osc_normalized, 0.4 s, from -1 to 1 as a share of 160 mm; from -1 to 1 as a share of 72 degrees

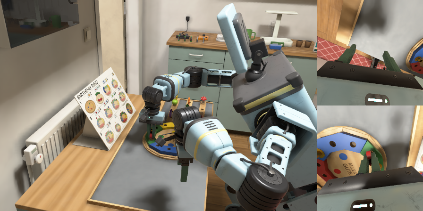R 574 41 70, 0 0 -100, 100 0 0, 9. L 390 353 150, 0 1 -100, 26 -96 -1, 80. Base. Camera 330 1111 781, 18 -88 -45, -98 -21 3

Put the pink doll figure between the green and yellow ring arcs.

[0.000, 0.000, 0.000, 0.000, 0.000, 0.000, 0.57, 0.000, 0.000, 0.000, 0.000, 0.000, 0.000, -0.45, 0.000, 0.000, 0.000]
